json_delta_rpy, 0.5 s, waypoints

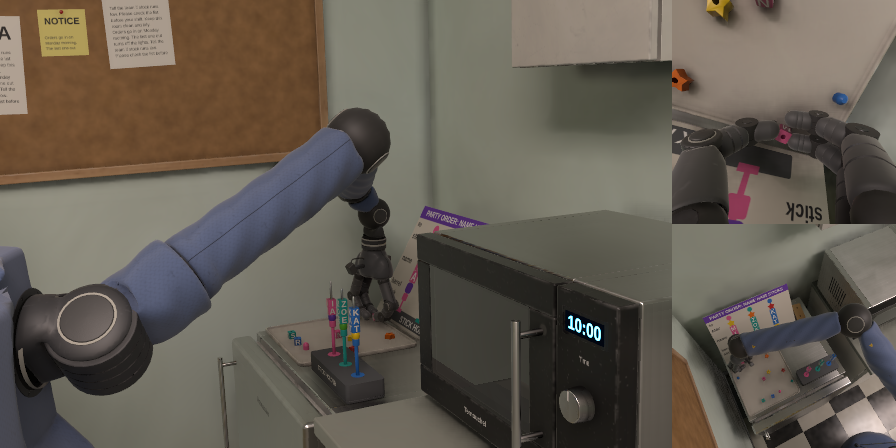R 827 -662 14, 4 4 -100, 79 61 5, 7, tips 0 -17 158, 15 10 159, -15 15 160. Base. Camera -1040 -617 597, 98 2 -18, 1 -100 -5

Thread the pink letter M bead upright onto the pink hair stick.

{"arm": {"position": {"x": 0.5, "y": 0.6, "z": 20.4}, "grip": 0.03, "thumb": {"thumb_x": 0.0, "thumb_y": 1.5, "thumb_z": -0.8}, "index": {"index_x": 0.0, "index_y": 0.2, "index_z": -0.1}, "middle": {"middle_x": 0.0, "middle_y": -1.9, "middle_z": -0.8}}}
